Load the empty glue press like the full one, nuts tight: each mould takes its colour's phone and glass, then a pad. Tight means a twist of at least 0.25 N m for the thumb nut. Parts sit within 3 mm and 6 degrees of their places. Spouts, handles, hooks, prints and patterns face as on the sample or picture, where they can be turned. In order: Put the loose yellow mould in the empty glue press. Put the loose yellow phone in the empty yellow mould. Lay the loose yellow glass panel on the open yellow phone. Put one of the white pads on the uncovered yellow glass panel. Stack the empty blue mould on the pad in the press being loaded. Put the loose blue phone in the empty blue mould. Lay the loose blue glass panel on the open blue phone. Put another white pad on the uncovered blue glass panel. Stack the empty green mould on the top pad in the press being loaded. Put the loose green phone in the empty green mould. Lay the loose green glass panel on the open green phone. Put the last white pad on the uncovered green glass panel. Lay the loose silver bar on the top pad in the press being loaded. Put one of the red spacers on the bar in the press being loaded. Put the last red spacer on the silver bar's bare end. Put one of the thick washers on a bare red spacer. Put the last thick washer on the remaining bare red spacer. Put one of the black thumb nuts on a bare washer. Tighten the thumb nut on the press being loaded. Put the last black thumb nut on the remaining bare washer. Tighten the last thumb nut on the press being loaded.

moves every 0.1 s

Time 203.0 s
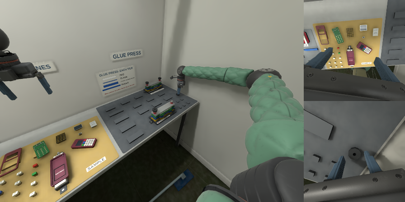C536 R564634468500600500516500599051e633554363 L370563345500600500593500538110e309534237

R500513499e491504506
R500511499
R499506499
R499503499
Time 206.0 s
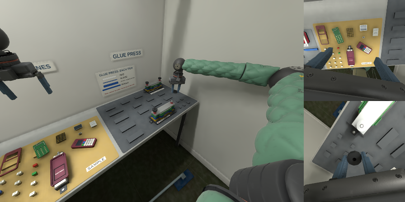C536 R544609426500600500401500487035e647548351 L370563345500600500593500538110e309534237

R482490463500455500500e499498501
R484493466500458500500e498499502
R488495475500470500500
R493496484499482500500
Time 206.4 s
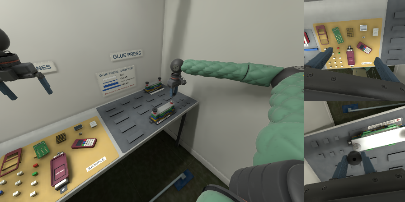C536 R538606413500600501424501436035e648548350 L370564345500600500593500538110e309534237

R497498492499491500500
hold
hold
hold
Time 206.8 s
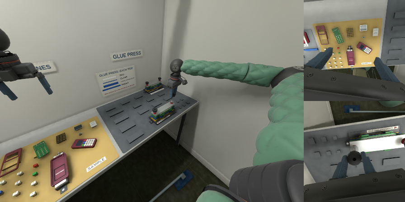C536 R537606411500600500429500430035e648548350 L370564345500600500593500537110e309534237

R500504499
R500511499
R500517499
R500517499
